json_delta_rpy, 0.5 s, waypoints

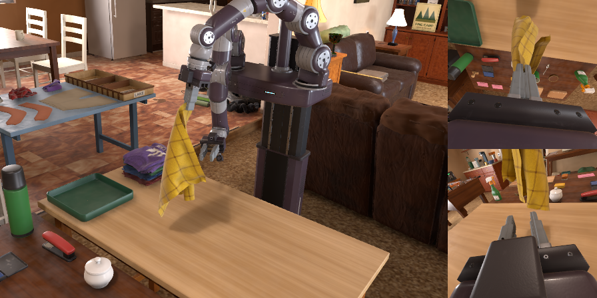R 372 -54 1020, 91 40 -12, 39 -92 -6, 30. L 551 6 1279, 20 -7 -98, 10 99 -5, 2. Base. Camera 1546 858 1711, -75 -53 -40, -60 80 5

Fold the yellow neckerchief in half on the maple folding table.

{"right": {"position": {"x": -1.7, "y": -1.5, "z": 1.9}, "rotation": {"roll": 0.6, "pitch": -0.5, "yaw": 0.0}}, "left": {"position": {"x": 5.4, "y": -7.5, "z": 0.0}, "rotation": {"roll": -4.7, "pitch": 1.9, "yaw": 20.5}, "grip": 0.00}}
